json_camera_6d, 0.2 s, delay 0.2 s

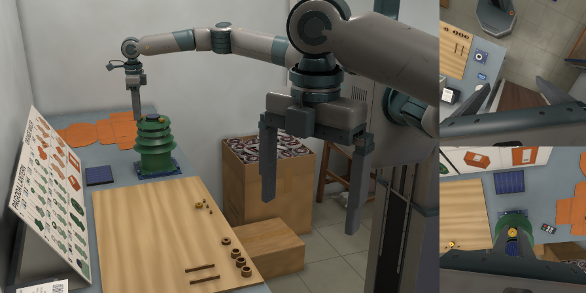R -314 -117 1740, 2 93 38, -6 -37 93, 24. L 128 88 658, 2 93 38, 75 24 -62, 128. Base. Camera 770, -2 -93 -38
{"right": {"position": [-0.314, -0.117, 1.740], "rotation": [-0.998, 0.041, -0.051, -0.063, -0.373, 0.926], "gripper": 0.024}, "left": {"position": [0.128, 0.088, 0.658], "rotation": [0.664, -0.291, 0.689, 0.748, 0.238, -0.620], "gripper": 0.128}, "base": [0.000, 0.000, 0.000]}

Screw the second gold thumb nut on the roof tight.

{"right": {"position": [-0.312, -0.118, 1.743], "rotation": [-0.815, -0.201, 0.543, 0.579, -0.318, 0.751], "gripper": 0.000}, "left": {"position": [0.128, 0.088, 0.658], "rotation": [0.664, -0.291, 0.689, 0.748, 0.239, -0.619], "gripper": 0.128}, "base": [0.000, 0.000, 0.000]}
